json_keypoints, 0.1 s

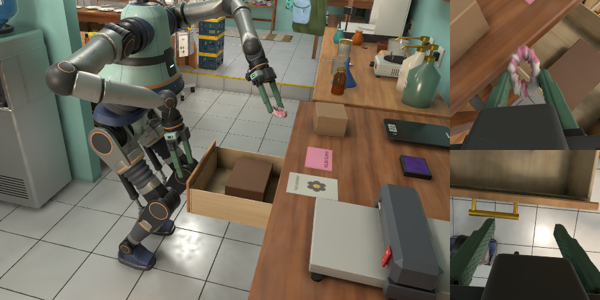R 330 -357 110, 25 1 -97, 1 -100 -1, 80. L 575 -126 261, 50 -40 -77, -63 -78 0, 39. Camera 700 -1313 746, -21 85 -49, 96 26 4
{"right": {"points": [299.6, -358.1, 226.1, 329.4, -306.5, 110.5, 330.2, -406.5, 109.4]}, "left": {"points": [515.4, -77.8, 353.0, 556.7, -149.3, 261.0, 594.0, -103.1, 261.0]}}

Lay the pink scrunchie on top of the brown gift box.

{"right": {"points": [299.7, -358.2, 226.0, 329.4, -306.6, 110.4, 330.2, -406.6, 109.3]}, "left": {"points": [493.4, -121.1, 348.5, 532.8, -193.4, 257.1, 568.7, -153.3, 256.7]}}
